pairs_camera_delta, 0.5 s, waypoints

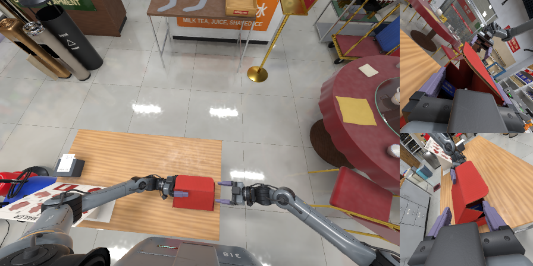R 100 302 699, -87 14 47, 21 -77 60, 75. L -70 299 765, 100 7 -3, -6 49 -87, 94. Base. Head 6 69. Camera 1768, 0 -36 -93

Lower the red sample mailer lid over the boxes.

R: position x=-31 y=-6 z=-15 rotation rx=+10.6 ry=+15.0 rz=-9.0 | L: position x=+0 y=+0 z=+0 rotation rx=+0.1 ry=+0.0 rz=+0.0 grip=-1 | base forward=+0 left=+0 turn_left=+0.0
